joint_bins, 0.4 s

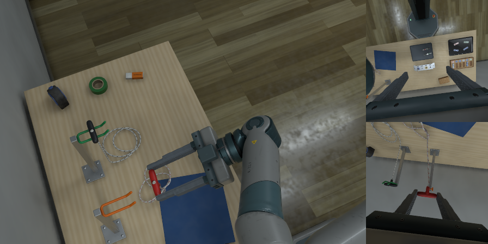R joints 109 -11 110 138 147 105 56, 581 -485 1083, 93 -8 -37, 9 100 0, 64. L joints 127 14 -92 88 -54 98 -104, 522 -6 1247, 0 0 -100, 0 100 0, 128. Torso joints 676. Camera 612 -237 1911, -16 -40 -90, -92 39 -1

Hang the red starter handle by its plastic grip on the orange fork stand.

137 135 145 120 130 122 112 108 128 128 128 129 128 128 128 255 129
